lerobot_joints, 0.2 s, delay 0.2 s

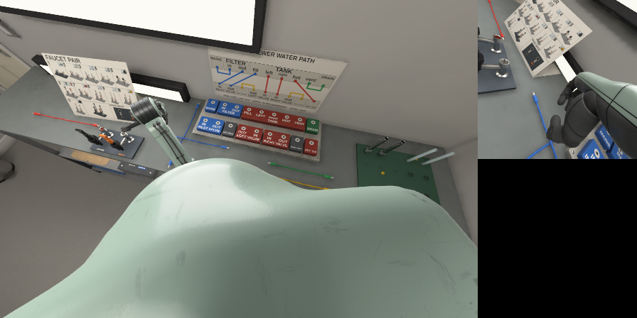R joints -18 21 113 -7 -97 10, 633 173 1015, 2 2 -100, 100 9 2, 14, tips 22 33 129, 24 80 130, 8 52 90, -13 49 79. Torso joints 684. Base. Camera 86 -20 1641, 38 -14 -91, -34 -94 0
{"j1.pos": -18.1, "j2.pos": 20.7, "j3.pos": 113.5, "j4.pos": -7.5, "j5.pos": -96.8, "j6.pos": 10.0, "grip.pos": 12, "thumb_x.pos": 22.3, "thumb_y.pos": 32.7, "thumb_z.pos": 128.9, "index_x.pos": 23.5, "index_y.pos": 80.1, "index_z.pos": 130.4, "middle_x.pos": 8.1, "middle_y.pos": 52.2, "middle_z.pos": 89.5, "ring_x.pos": -13.4, "ring_y.pos": 48.6, "ring_z.pos": 79.5, "t1.pos": 684.3, "forward.pos": 0.0, "left.pos": 0.0, "turn_left.pos": 0.0}

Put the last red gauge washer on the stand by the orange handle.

{"j1.pos": -8.0, "j2.pos": 12.6, "j3.pos": 127.3, "j4.pos": -13.8, "j5.pos": -104.5, "j6.pos": 15.4, "grip.pos": 13, "thumb_x.pos": 22.3, "thumb_y.pos": 32.5, "thumb_z.pos": 128.9, "index_x.pos": 23.5, "index_y.pos": 80.2, "index_z.pos": 130.4, "middle_x.pos": 8.1, "middle_y.pos": 52.2, "middle_z.pos": 89.6, "ring_x.pos": -13.4, "ring_y.pos": 48.6, "ring_z.pos": 79.6, "t1.pos": 684.4, "forward.pos": 0.0, "left.pos": 0.0, "turn_left.pos": 0.0}
